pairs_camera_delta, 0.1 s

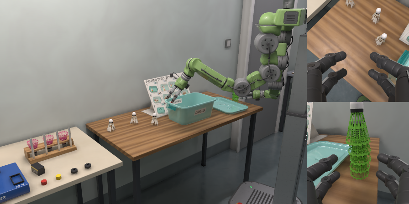R 766 -64 2398, -80 0 60, 58 -27 77, 71, tips 18 -44 146, 18 43 146, -18 43 146, -18 -44 147. L 114 -28 1758, -50 76 41, 27 -31 91, 42, tips 19 29 146, 18 -29 147, -18 -29 146, -18 29 147. Base. Camera 791, -1 -95 -32

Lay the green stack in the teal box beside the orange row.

R: position x=-14 y=+17 z=+19 rotation rx=-0.1 ry=+0.0 rz=+0.0 grip=+1 thumb thumb_x=+0 thumb_y=+0 thumb_z=+0 index index_x=+0 index_y=+0 index_z=+0 middle middle_x=+0 middle_y=+0 middle_z=+0 ring ring_x=+0 ring_y=+0 ring_z=+0 | L: position x=+0 y=+0 z=+0 rotation rx=-0.1 ry=+0.0 rz=+0.0 grip=+1 thumb thumb_x=+0 thumb_y=+0 thumb_z=+0 index index_x=+0 index_y=+0 index_z=+0 middle middle_x=+0 middle_y=+0 middle_z=-1 ring ring_x=+0 ring_y=+0 ring_z=-1 | base forward=+0 left=+0 turn_left=+0.0
